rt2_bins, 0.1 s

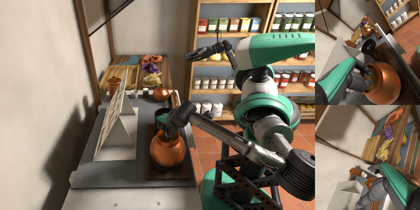R 430 -308 1137, 58 80 -11, 71 -57 -40, 96, tips 15 -12 123, 21 106 124, 4 106 125, -13 107 122, -28 104 102. L 404 337 1022, 14 4 -99, -52 85 -4, 5, tips 14 -36 124, 23 -56 125, 6 -57 125, -10 -43 56, -22 -42 51. Base. Camera 261 910 1564, 26 -79 -55, -95 -31 0

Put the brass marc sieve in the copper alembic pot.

0 128 128 128 128 128 128 0 128 128 128 128 128 128 128 128 128 128 128 128 128 128 128 128 128 128 128 128 128 255 128 130 129 128 127 128 128 127 129 128 128 128 128 128 128 128 128 128
